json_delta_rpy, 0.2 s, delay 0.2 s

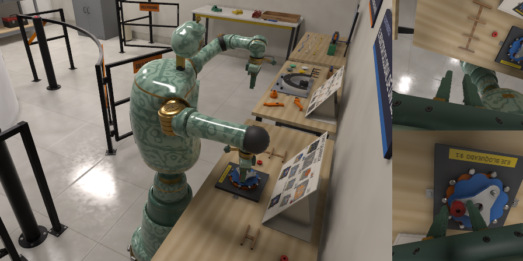R 352 -142 72, 0 1 -100, 4 100 1, 36. L 400 251 349, 0 0 -100, -31 -95 0, 22. Base. Camera 166 -1167 968, -3 84 -54, 100 6 4

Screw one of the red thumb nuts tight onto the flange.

{"right": {"rotation": {"roll": 0.2, "pitch": 0.0, "yaw": 0.4}, "grip": 0.00}}
